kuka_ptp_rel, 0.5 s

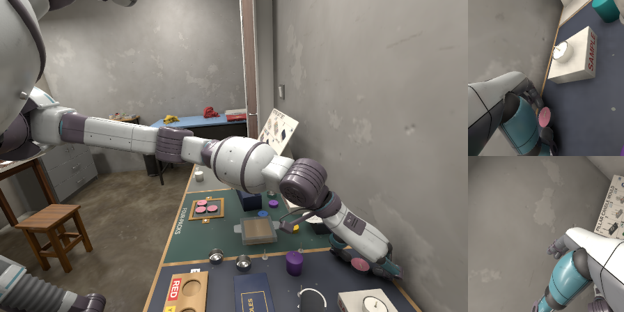R joints 97 57 -31 132 -147 89 -30, 711 -261 559, 85 52 -5, 50 -84 -21, 119, tips 21 -14 152, 30 130 154, 6 130 155. L joints 103 -4 -81 49 50 -47 -1, 948 -257 2, 33 18 -93, -56 83 -4, 26, tips 24 -26 133, 25 -90 135, 9 -55 93. Torso joints 420. Camera 609 -574 438, 16 93 -34, 98 -20 -8

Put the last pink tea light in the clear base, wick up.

R: PTP_REL {A1 0.33, A2 -0.07, A3 0.06, A4 0.21, A5 0.13, A6 0.37, A7 0.01}
L: PTP_REL {A1 2.70, A2 1.40, A3 -3.83, A4 2.85, A5 2.57, A6 -0.02, A7 3.04}
L: GRIP(19.1)
L: SET_thumb({thumb_x 1.1, thumb_y -3.9, thumb_z -0.7})
L: SET_index({index_x 1.2, index_y 5.1, index_z -0.4})
